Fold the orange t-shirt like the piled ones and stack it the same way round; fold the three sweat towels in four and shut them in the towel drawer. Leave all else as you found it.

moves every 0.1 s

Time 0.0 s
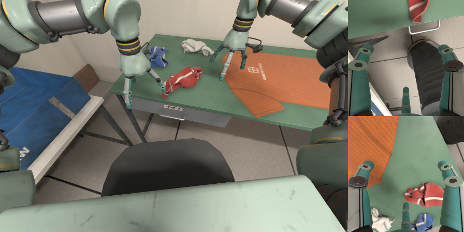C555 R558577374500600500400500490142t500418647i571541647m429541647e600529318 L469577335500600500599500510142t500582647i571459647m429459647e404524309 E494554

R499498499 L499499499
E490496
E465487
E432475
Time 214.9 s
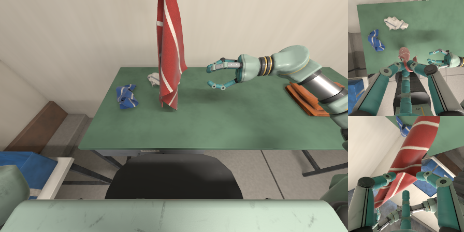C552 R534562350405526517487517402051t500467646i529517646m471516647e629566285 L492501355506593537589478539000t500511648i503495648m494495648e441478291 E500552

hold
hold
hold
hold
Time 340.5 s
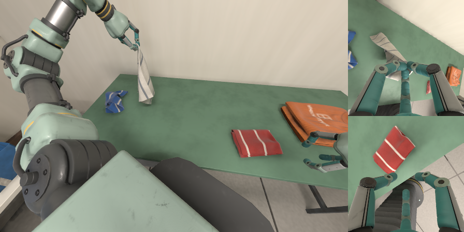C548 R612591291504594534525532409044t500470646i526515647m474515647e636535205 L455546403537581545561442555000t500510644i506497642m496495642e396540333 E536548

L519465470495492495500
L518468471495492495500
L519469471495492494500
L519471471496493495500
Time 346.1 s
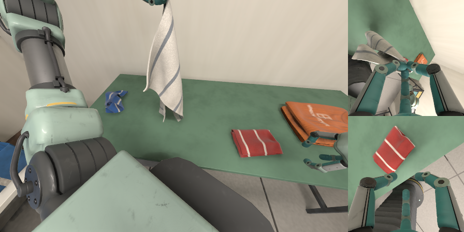C548 R612590291504594534525532409044t500470646i526515647m474515647e636535205 L492504353548580537527447581000t500510644i506497642m496495642e418510337 E536548

hold
hold
hold
hold
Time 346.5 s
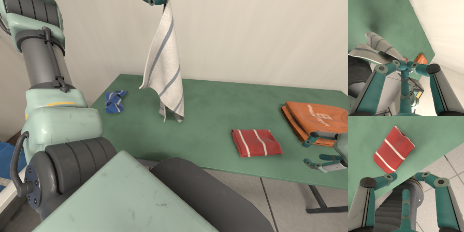C548 R612590291504594534525532409044t500470646i526515647m474515647e636535205 L492504353548580537527447581000t500510644i506497642m496495642e418510337 E536548

hold
hold
hold
hold
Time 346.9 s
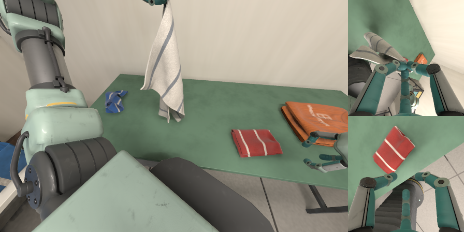C548 R612590291504594534525532409044t500470646i526515647m474515647e636535205 L492504353548580537527447581000t500510644i506497642m496495642e418510337 E536548

hold
hold
hold
hold
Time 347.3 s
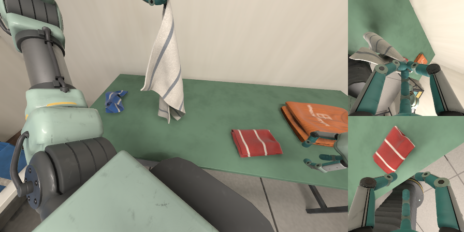C548 R612590291504594534525532409044t500470646i526515647m474515647e636535205 L492504353548580537527447581000t500510644i506497642m496495642e418510337 E536548

hold
hold
hold
hold
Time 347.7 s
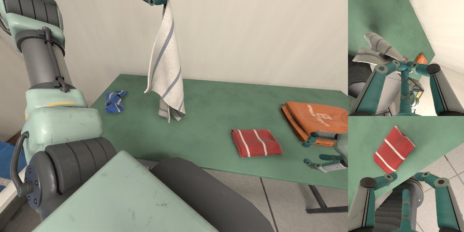C548 R612590291504594534525532409044t500470646i526515647m474515647e636535205 L492504353548580537527447581000t500510644i506497642m496495642e418510337 E536548

hold
hold
hold
hold
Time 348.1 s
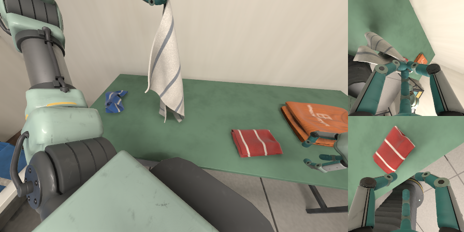C548 R612590291504594534525532409044t500470646i526515647m474515647e636535205 L492504353548580537527447581000t500510644i506497642m496495642e418510337 E536548

hold
hold
hold
hold
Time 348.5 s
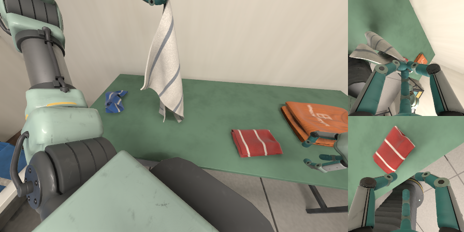C548 R612590291504594534525532409044t500470646i526515647m474515647e636535205 L492504353548580537527447581000t500510644i506497642m496495642e418510337 E536548

hold
hold
hold
hold
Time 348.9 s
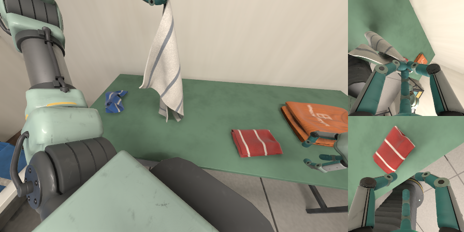C548 R612590291504594534525532409044t500470646i526515647m474515647e636535205 L492504353548580537527447581000t500510644i506497642m496495642e418510337 E536548

hold
hold
hold
hold
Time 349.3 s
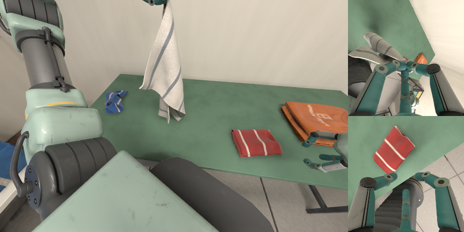C548 R612590291504594534525532409044t500470646i526515647m474515647e636535205 L492504353548580537527447581000t500510644i506497642m496495642e418510337 E536548

hold
hold
hold
hold
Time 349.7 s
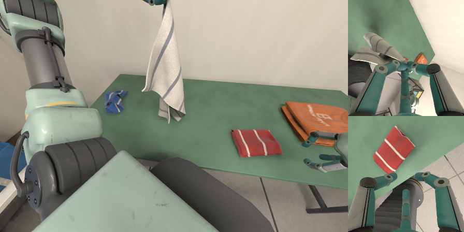C548 R612590291504594534525532409044t500470646i526515647m474515647e636535205 L492504353548580537527447581000t500510644i506497642m496495642e418510337 E536548

L501498499 B500500501
L503498499 B500500503
L505498499500501500500 B499500505
L506499500500502500500 B499499507
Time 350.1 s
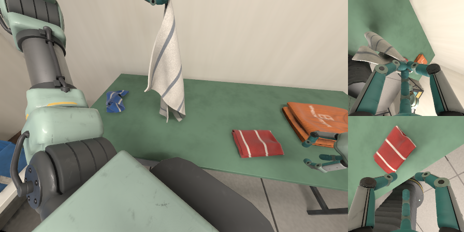C548 R612591291504594534525532409044t500470646i526515647m474515647e636535205 L493504353548580536527447581000t500510644i506497642m496495642e419510338 E536548

L508499500 B499499509
L511498500500503500500 B499499511
L513498500500503500500 B499499512
L514499501500504500500 B499499513
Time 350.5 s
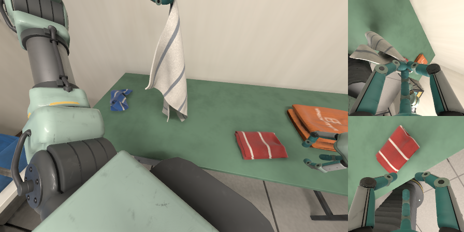C548 R612590291504594534525532409044t500470646i526515647m474515647e636535205 L497504354549580535530447580000t500510644i506497642m496495642e422509339 E536548

L516499501500504500500 B499499515
L518499501500504499500 B499499516
L519498500500504499500 B498499518
L521499500500505499500 B498499519
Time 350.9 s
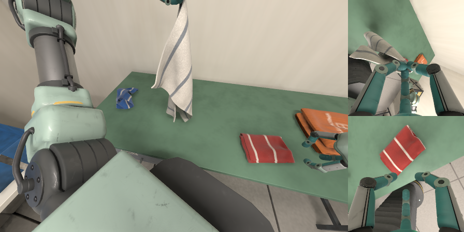C548 R612591291504594534525532409044t500470646i526515647m474515647e636535204 L503504354551580532533447578000t500510644i506497642m496495642e426509341 E536548

L522498499501505500500 B498499520
L523499500501506500500 B498499521
L525499500500506500500 B498498522
L525498500500506500500 B498498523
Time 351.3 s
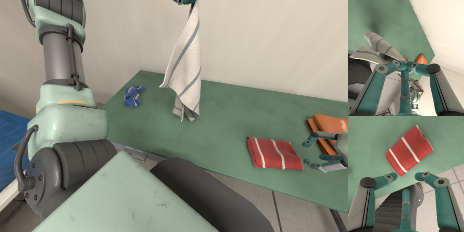C548 R612590291504594534525532409044t500470646i526515647m474515647e636535204 L511504355553580529538447576000t500510644i506497642m496495642e432508343 E536548

L527498499500506500500 B498499523
L527498498500506499500 B498499524
L527499498500506499500 B498498524
L527499498500506499500 B498498524
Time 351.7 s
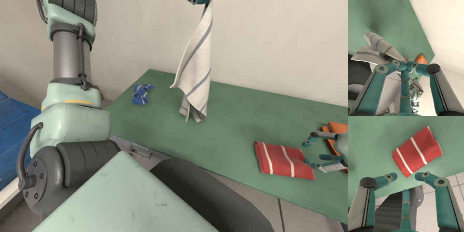C548 R612590291504594534525532409044t500470646i526515647m474515647e636535204 L520504354555580525543447573000t500510644i506497642m496495642e439507344 E536548

L528498496500507500500 B498498524
L528499496500507500500 B498498525
L528499496500506500500 B497499525
L527499495501506500500 B497499524
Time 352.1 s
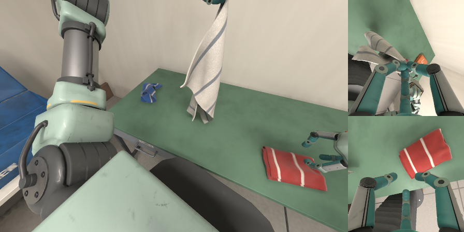C548 R612591291504594534524532409044t500470646i526515647m474515647e635535204 L529504353556580521549447570000t500510644i506497642m496495642e447506345 E536548

L525499495500506499500 B498498523
L525499495500506499500 B498498522
L526499495500506500500 B498499522
L524498494500506500500 B498499521
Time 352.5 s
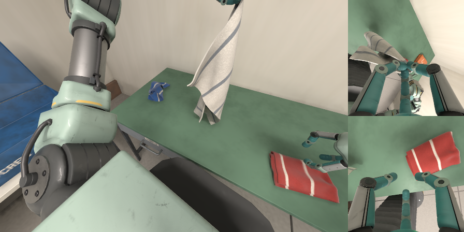C548 R612591291504594534524532409044t500470646i526515647m474515647e635535204 L538504352558580517553447566000t500510644i506497642m496495642e454506346 E536548

L522498494500506500500 B498498520
L520499494500505499500 B498498519
L520499493501505499500 B499499518
L518499494501504499500 B499499516
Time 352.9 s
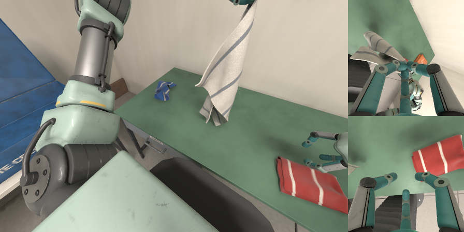C548 R612590291504594534525532409044t500470646i526515647m474515647e635535205 L545504350559580514557447562000t500510644i506497642m496495642e460505346 E536548

L516499495500504500500 B499499515
L514498495500503500500 B499499514
L513498494500503500500 B499499512
L511498495500503500500 B499500510
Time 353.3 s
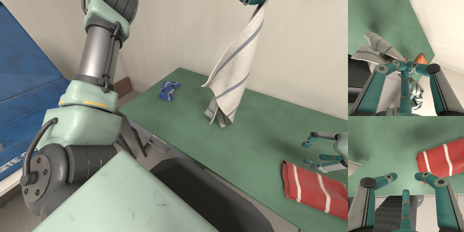C548 R612591291504594534525532409044t500470646i526515647m474515647e635535205 L550504349559580512559447560000t500510644i506497642m496495642e464505344 E536548

L509499496 B499500509
L507499497500502500500 B499499507
L505499498 B499499505
L503498497500501500500
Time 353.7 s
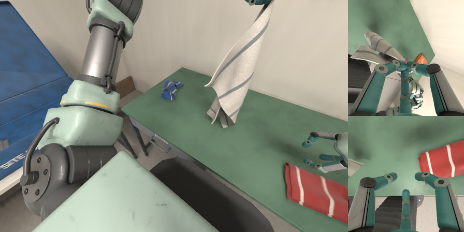C548 R612590291504594534524532409044t500470646i526515647m474515647e636535205 L553504348559580511561447559000t500510644i506497642m496495642e466504344 E536548

L501499498 B500500501
hold
hold
hold
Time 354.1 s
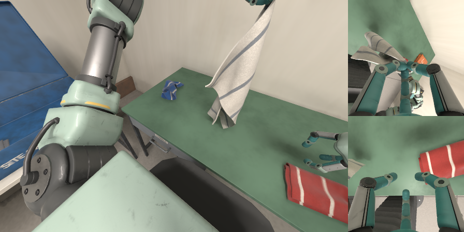C548 R612590291504594534525532409044t500470646i526515647m474515647e635535205 L554504348559580510561447559000t500510644i506497642m496495642e467504344 E536548

hold
hold
hold
E491498
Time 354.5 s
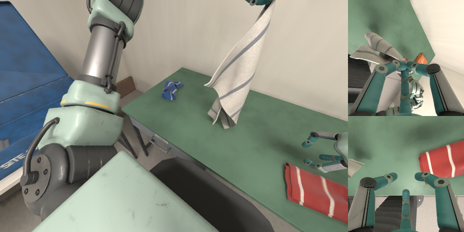C548 R612590291504594534525532409044t500470646i526515647m474515647e636535205 L553504348559580510561447559000t500510644i506497642m496495642e467504344 E536548

E467491
E435483
E408476
E399474
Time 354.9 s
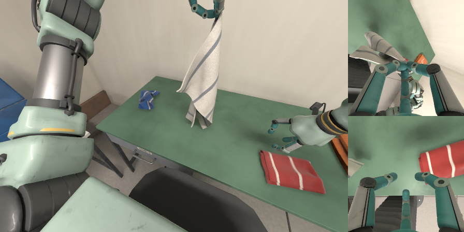C544 R592592318495594534549532419044t500470646i526515647m474515647e638537242 L520506357554580526543447573000t500510644i506497642m496495642e437506330 E520544

E410477
E440485
hold
hold
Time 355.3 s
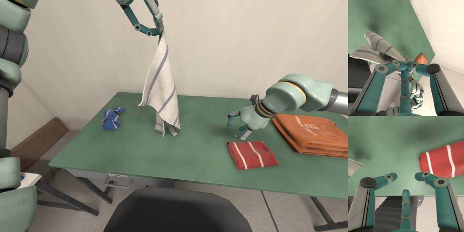C540 R566593338486594532568532434044t500470646i526515647m474515647e630538277 L487507357546580539522447582000t500510644i506497642m496495642e414507310 E505540

hold
hold
hold
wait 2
R496495499498504505500t500497500i502501500m498501500 L498499500499494499500
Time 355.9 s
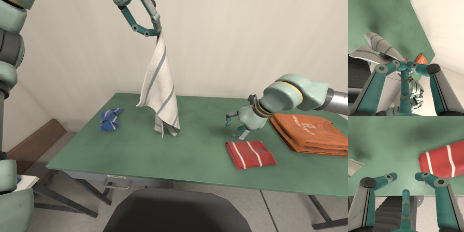C540 R565593339486594532568532434044t500470646i526515647m474515647e630538277 L486507357545580539522447582000t500510644i506497642m496495642e413507309 E505540

R493490499497508509500 L497499501498488498500
R489486499495511513500m498501500 L497498502497483498500
R487484499495512514500 L496498503497482498500
R485482499495512514500 L496498504497481498500
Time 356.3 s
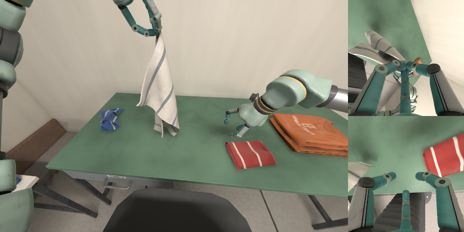C540 R562590339478593529557537427049t500467647i528516647m472516647e630539277 L485507358540580544508449586000t500510644i506497642m496495642e414506309 E505540

R483480499495512515500 L495499504497481498500
R481479499495512515500 L494499505497481498500
R480478499495512515500 L493499505497481498500
R479476499495512515500 L493498506497481498500
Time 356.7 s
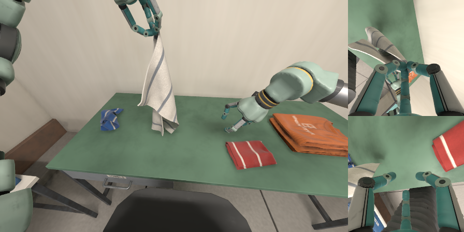C540 R556584339466590528540540418049t500467647i528516647m472516647e630540278 L483507361532581549488453587000t500510644i506497642m496495642e415504308 E505540

R479475499495512515500 L493498506497481497500
R478474499495512514500 L494498507497481497500
R477474499494512514500 L494499507497481498500
R476474499494512514500 L493498507497481498500
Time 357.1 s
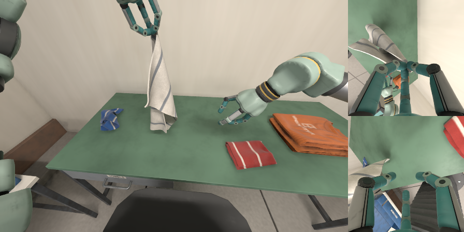C540 R549576339456585528521540411049t500467647i528516647m472516647e629539279 L481507363524582552468456584000t500510644i506497642m497495642e418502307 E505540

R476473499494513515500 L492498507497481498500
R476473499495513515500 L493498507497481498500
R476473498495512515500 L493499507497481498500
R477474498495512515500 L493499507497481498500
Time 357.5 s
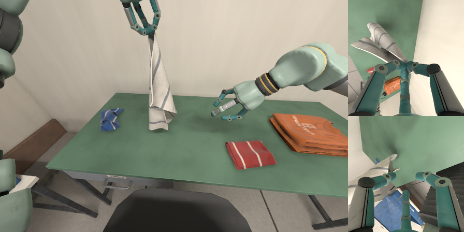C540 R541567339446579530501536407049t500467647i528516647m472516647e627539281 L479507366514584553450460577000t500510644i507498642m497494642e421499306 E505540

R477474498495512515500 L493498507497481498500
R478475498495512515500 L494498507497481498500
R478476498495512515500e496499505 L494498507497481497500
R479477498495512515500 L494499507497481497500
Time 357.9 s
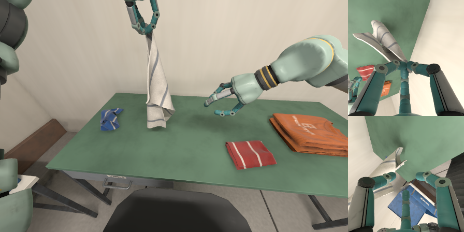C540 R534559339438571533483529406049t500467647i528516647m472516647e626539283 L477507369505586551433465566000t500510644i507498642m497495642e426497306 E505540

R480478498495512515500 L494498506497481498500
R481479498495512514500 L494498505497481498500
R483481498495512514500 L495498505497481498500
R485483498495512515500 L495499504497481498500
